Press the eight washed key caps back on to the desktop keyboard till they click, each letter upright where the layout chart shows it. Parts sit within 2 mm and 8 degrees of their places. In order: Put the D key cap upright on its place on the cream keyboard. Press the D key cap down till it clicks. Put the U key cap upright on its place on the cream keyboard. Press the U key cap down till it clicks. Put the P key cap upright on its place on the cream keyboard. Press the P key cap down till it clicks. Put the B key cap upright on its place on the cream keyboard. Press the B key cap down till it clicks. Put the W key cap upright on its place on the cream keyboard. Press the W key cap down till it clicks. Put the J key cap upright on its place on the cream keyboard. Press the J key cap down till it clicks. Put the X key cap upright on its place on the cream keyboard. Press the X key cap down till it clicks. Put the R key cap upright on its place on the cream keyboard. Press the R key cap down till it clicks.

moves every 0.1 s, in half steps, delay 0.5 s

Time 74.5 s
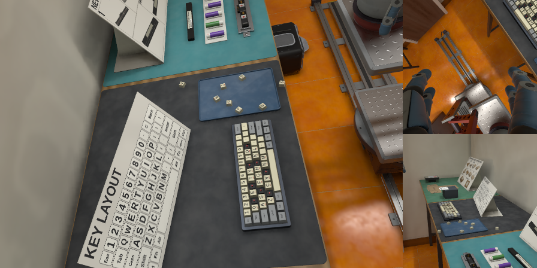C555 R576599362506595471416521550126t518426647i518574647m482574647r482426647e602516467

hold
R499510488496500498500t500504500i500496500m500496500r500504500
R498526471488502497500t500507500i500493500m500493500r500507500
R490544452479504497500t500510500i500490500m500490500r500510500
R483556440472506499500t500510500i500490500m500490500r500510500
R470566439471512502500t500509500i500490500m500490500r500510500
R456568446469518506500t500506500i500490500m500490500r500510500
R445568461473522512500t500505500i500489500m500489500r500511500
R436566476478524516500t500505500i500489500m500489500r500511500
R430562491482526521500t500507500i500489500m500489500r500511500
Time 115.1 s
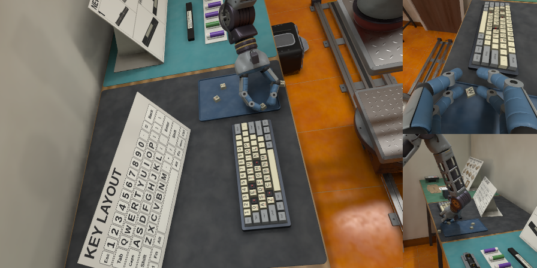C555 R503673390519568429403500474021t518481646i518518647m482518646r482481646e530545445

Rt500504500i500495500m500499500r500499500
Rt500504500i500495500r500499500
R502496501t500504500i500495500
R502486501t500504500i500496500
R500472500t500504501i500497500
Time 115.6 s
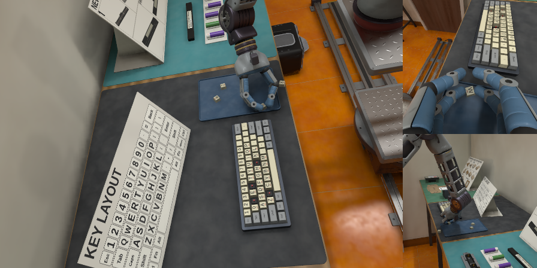C555 R503673390519568429403500474007t518488646i518511647m482514647r482485647e530545445

R500466500t500502499i500496498m500495498r500505498
R500476500t500503497i500493496m500492497r500508497
Rt500503497
Rt500505498i500492497m500491498r500508498
Rr500508498
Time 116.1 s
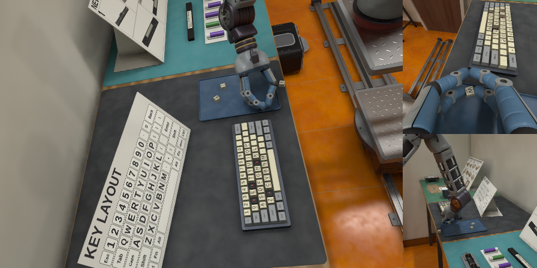C555 R503670390519568429403500474000t518493647i518506647m482515647r482484647e532543446

hold
hold
R496488465500506500500i500493497m500493497
R489478430500510500500t500504499i500494498m500494498r500507498
R486476407500514500500r500506498
R483480403500516500500t500503499i500495498m500495498
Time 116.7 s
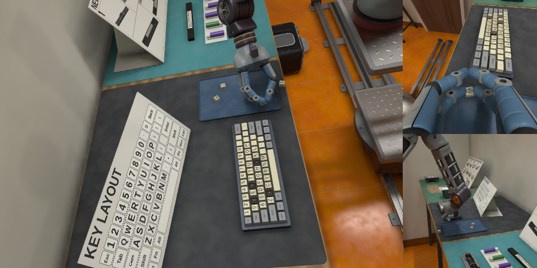C555 R503667390519568429403500474000t518493646i518505647m482512647r482485647e535541447

R483486399500516500500r500506498
R482492396500516500500
R484496397499516502500m500495498
R486498398499516502500
R484502397500516500500r500505499
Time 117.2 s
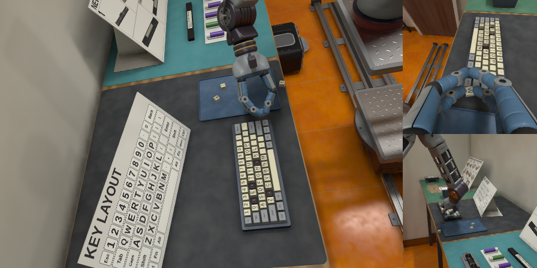C555 R500663373513568428401500483000t518493647i518505647m482512647r482485647e539540438

R484502397498516499500
R483506399497516501500m500496498r500505498
R483508399499516502500i500496498
R484512406500514500500
R487512420500512500500
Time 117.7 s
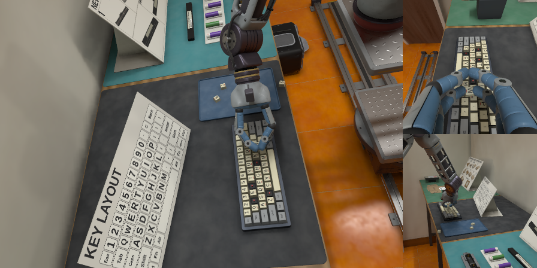C555 R495662345502568427400500497000t518493647i518505647m482512647r482485647e542544424

R490510452499508502500
hold
hold
hold
R500504500500498500500
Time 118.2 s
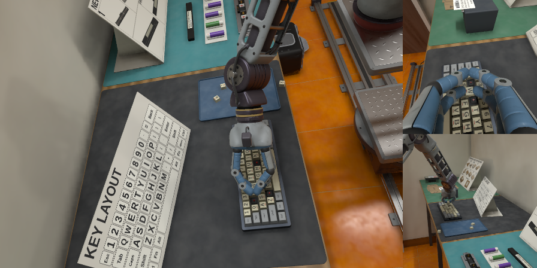C555 R491664320493568427400501510000t518493647i518505647m482512647r482485647e542552410

R500510500500496500500
R500512500500496500500
R500510500
R500508500500498500500
Rt500502499m500496499
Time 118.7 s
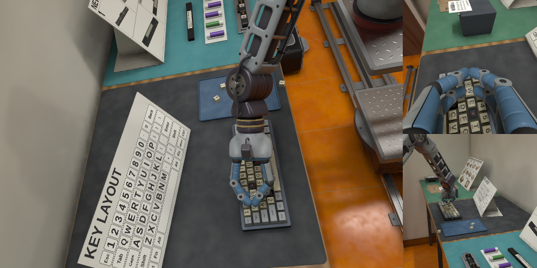C555 R490665318492568427401500511000t518493647i518505647m482512647r482485647e542553408

Rt500498499i500501499m500499499r500502499
R499498502t500490500i500510500m500506500r500496500
R497496501499500502500t500486500i500517500m500510500r500493500
R493494501500500504500t500488500m500510500r500492500
R488494503500500509500t500493500i500510500m500506500r500495500
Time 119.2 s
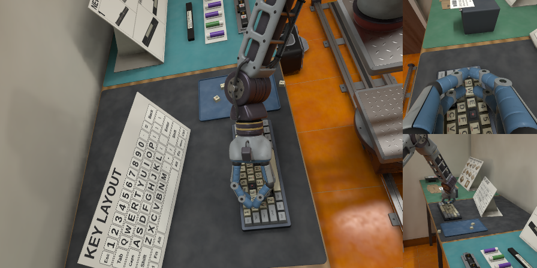C555 R491667318494568427400500508000t518493647i518505647m482512647r482485647e541555408

R482496505501500512500
R482498505501500512500
R486498503500500509500
R493502501499502506500
R497508501
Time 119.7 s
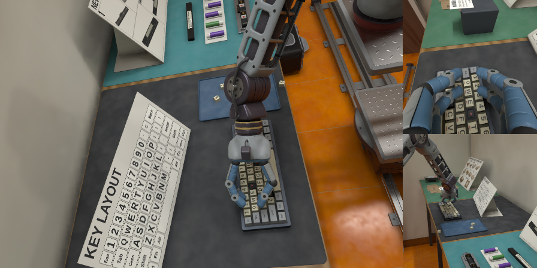C555 R489666318492568427400498508025t518479647i518520647m482522647r482478647e541555408

R500510500
R500508500
hold
hold
R496488520500506500500r500499501
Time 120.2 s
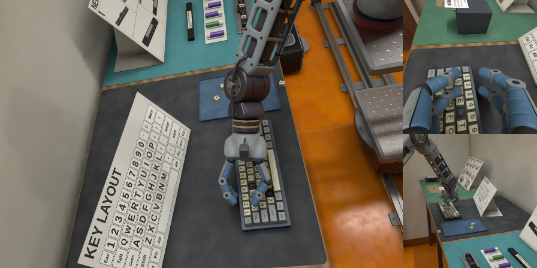C555 R486666319486567427401489509030t518477647i518523647m482523647r482477647e541554409

R494470543501516498500
R491466570499526497500
R488480587499534497500
R485490598499538497500
R487494599499538497500
R487496599499538497500
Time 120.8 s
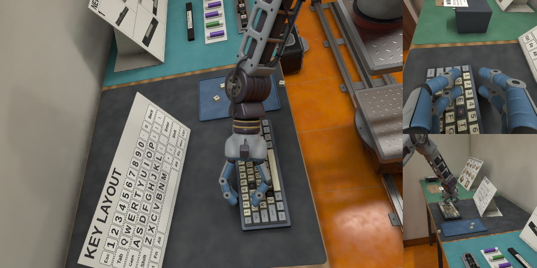C555 R485665322484567428401490512030t518477647i518523647m482523647r482477647e542551411

R487498599499538497500
R487500599499538497500
R485500598499538497500
R486500597498538499500
R485502598498538499500
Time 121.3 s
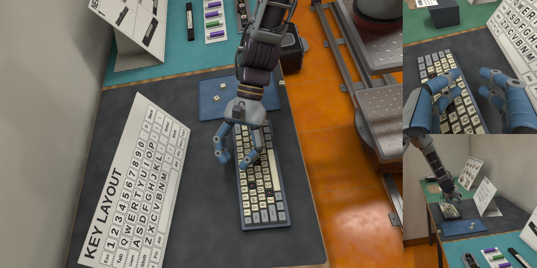C555 R482661346464567435410493542030t518477647i518523647m482523647r482477647e547541422

R487502599498538499500
R487502599498538499500
R487506599498538499500
R487512599498538499500
R487518599498538499500
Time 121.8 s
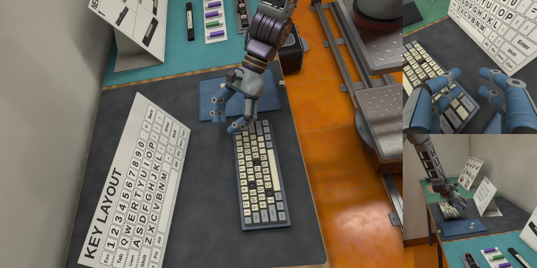C555 R478661373445567449429496571030t518477647i518523647m482523647r482477647e550535431

R487524595498536499500
R490524578498530499500
R492518558498524499500
R497510531500514500500
hold
